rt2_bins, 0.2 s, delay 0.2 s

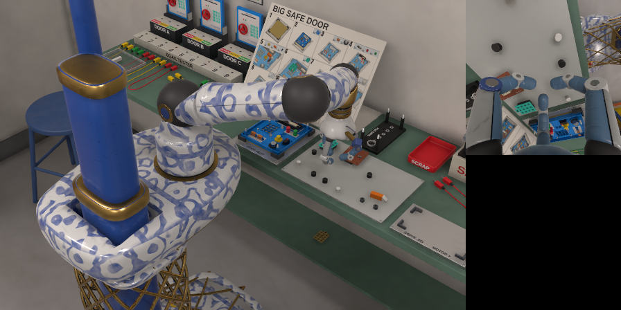R 395 -215 51, 0 1 -100, -59 81 0, 26, tips 0 -21 133, 18 10 133, -18 10 133. Base. Camera -719 -900 1061, 57 54 -61, 68 -73 -2

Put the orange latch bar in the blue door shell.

0 126 93 127 129 128 159 209 128 128 128 128 128 128 128 128 128 128 128 128
